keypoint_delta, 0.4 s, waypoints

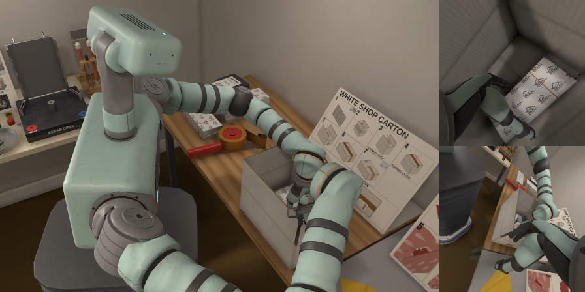R 191 705 562, 1 98 -21, -7 21 98, 53, tips 13 6 104, 18 72 105, 4 72 105. L 259 920 844, 50 82 28, 71 -58 40, 81, tips 13 13 102, 17 -92 103, 4 -92 104. Base. Camera 997, 0 64 77, 100 0 0

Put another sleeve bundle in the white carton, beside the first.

R500500500499501504500499495t500501500i500501500m500500500 L507343506453561474429505460t500501500i500500500m500500501 B500500500
